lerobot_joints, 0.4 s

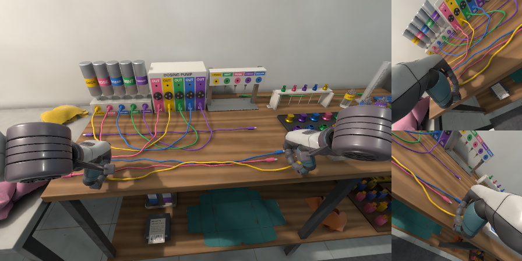R joints 132 79 -104 136 48 -71 62, 604 -340 821, 0 -15 -99, 100 0 0, 0, tips 24 49 134, 27 67 136, 9 54 86. L joints 134 65 -107 139 46 -80 78, 604 236 822, 1 15 -99, -100 0 -1, 0, tips 24 -48 134, 28 -67 136, 8 -54 88. Torso joints 288. Base. Head -5 38. Camera 262 -7 1249, 78 -6 -62, -8 -100 0
{"right_j1.pos": 131.6, "right_j2.pos": 79.5, "right_j3.pos": -104.1, "right_j4.pos": 136.2, "right_j5.pos": 47.8, "right_j6.pos": -71.4, "right_j7.pos": 62.1, "right_grip.pos": 0, "right_thumb_x.pos": 24.0, "right_thumb_y.pos": 48.7, "right_thumb_z.pos": 134.1, "right_index_x.pos": 27.3, "right_index_y.pos": 67.3, "right_index_z.pos": 136.1, "right_middle_x.pos": 8.7, "right_middle_y.pos": 54.3, "right_middle_z.pos": 85.8, "left_j1.pos": 133.8, "left_j2.pos": 65.1, "left_j3.pos": -107.1, "left_j4.pos": 139.0, "left_j5.pos": 45.7, "left_j6.pos": -80.0, "left_j7.pos": 77.7, "left_grip.pos": 0, "left_thumb_x.pos": 24.2, "left_thumb_y.pos": -47.5, "left_thumb_z.pos": 134.1, "left_index_x.pos": 27.8, "left_index_y.pos": -66.8, "left_index_z.pos": 135.8, "left_middle_x.pos": 8.5, "left_middle_y.pos": -54.1, "left_middle_z.pos": 88.5, "t1.pos": 287.8, "forward.pos": 0.0, "left.pos": 0.0, "turn_left.pos": 0.0, "pan.pos": -4.6, "tilt.pos": 38.2}

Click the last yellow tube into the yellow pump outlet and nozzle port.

{"right_j1.pos": 131.3, "right_j2.pos": 79.1, "right_j3.pos": -107.0, "right_j4.pos": 135.6, "right_j5.pos": 45.0, "right_j6.pos": -69.6, "right_j7.pos": 63.4, "right_grip.pos": 0, "right_thumb_x.pos": 24.8, "right_thumb_y.pos": 52.9, "right_thumb_z.pos": 130.8, "right_index_x.pos": 28.4, "right_index_y.pos": 63.8, "right_index_z.pos": 132.7, "right_middle_x.pos": 8.7, "right_middle_y.pos": 54.5, "right_middle_z.pos": 85.4, "left_j1.pos": 132.2, "left_j2.pos": 65.0, "left_j3.pos": -108.8, "left_j4.pos": 138.3, "left_j5.pos": 42.9, "left_j6.pos": -78.6, "left_j7.pos": 78.4, "left_grip.pos": 0, "left_thumb_x.pos": 24.2, "left_thumb_y.pos": -49.5, "left_thumb_z.pos": 131.6, "left_index_x.pos": 27.3, "left_index_y.pos": -66.3, "left_index_z.pos": 134.3, "left_middle_x.pos": 8.5, "left_middle_y.pos": -54.1, "left_middle_z.pos": 89.6, "t1.pos": 287.3, "forward.pos": 0.1, "left.pos": 0.0, "turn_left.pos": 0.0, "pan.pos": -4.5, "tilt.pos": 38.2}
